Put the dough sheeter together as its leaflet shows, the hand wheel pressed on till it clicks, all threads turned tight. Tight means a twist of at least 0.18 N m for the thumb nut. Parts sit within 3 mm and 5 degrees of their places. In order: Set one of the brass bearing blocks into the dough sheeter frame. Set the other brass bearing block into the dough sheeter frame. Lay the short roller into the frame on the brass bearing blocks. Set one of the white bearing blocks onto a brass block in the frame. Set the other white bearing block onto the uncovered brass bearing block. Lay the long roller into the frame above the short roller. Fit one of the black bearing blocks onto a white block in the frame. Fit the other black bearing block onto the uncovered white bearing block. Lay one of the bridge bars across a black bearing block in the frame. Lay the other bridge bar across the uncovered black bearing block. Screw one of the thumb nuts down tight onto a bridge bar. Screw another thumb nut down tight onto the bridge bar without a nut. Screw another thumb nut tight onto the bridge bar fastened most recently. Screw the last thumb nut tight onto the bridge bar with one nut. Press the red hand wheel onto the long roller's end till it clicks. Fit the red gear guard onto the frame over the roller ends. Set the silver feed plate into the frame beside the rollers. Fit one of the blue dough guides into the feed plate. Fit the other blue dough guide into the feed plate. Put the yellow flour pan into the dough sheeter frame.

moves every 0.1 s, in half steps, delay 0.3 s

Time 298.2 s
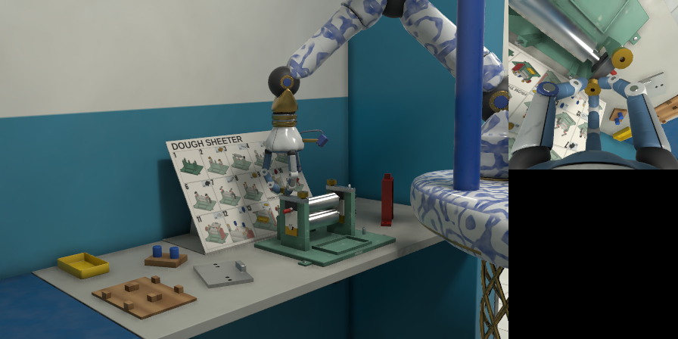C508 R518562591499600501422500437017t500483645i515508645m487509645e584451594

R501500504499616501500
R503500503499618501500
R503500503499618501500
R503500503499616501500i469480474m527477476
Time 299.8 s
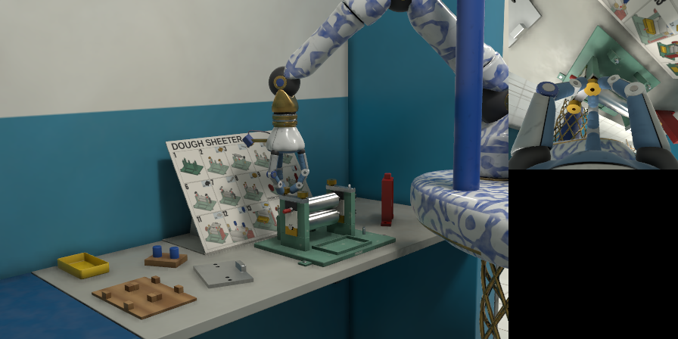C508 R518562591499600501568500573017t500482645i515508645m486508645e581451571

R501500499500498500500t500510495i491493495m508492495
R501500499500496500500t500501500i500499500m501500500
R500498500500494500500t500499500i501500500m500501500
R500498500500494500500t500499500i501500500m499501500
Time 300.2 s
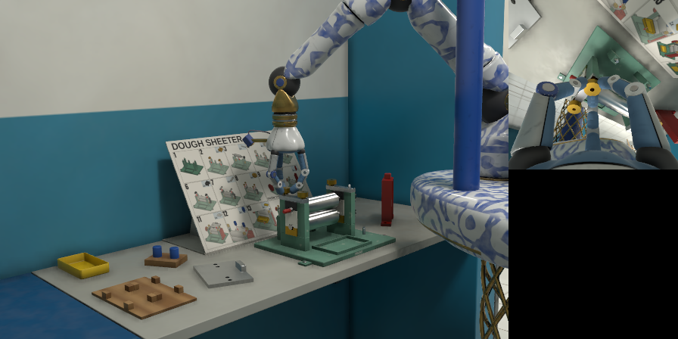C508 R518562591500600501568500573018t500482645i515508645m486508645e581451571

R500498500500464500500t500498499i501500499m499501499
R501498501501420499500t500497499i502501499m497501499
R500498503501392499500i502501499
R499498501501384499500t500498500m498501500
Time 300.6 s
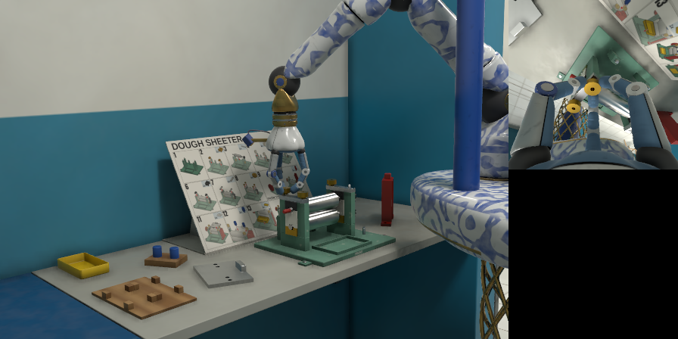C508 R518562591500600501564500577023t500479646i517509646m484509646e582451572

R499498501500384500500t500499501i503502501m497502501
R500498500500384500500t500499501i503502501m497502501
R500498500500384500500t500499501m496502501
R500498500501384499500t500499501
